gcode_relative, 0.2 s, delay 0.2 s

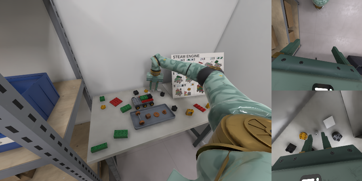R 538 -539 37, 0 0 -100, -79 -61 1, 30. L 225 463 152, 0 -1 -100, -86 50 0, 110. Base. Head -42 36. Camera 205 -59 430, 60 -54 -59, -67 -74 0

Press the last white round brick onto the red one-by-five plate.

T1 G91 G1 X-0.5 Y0.9 Z-4.5
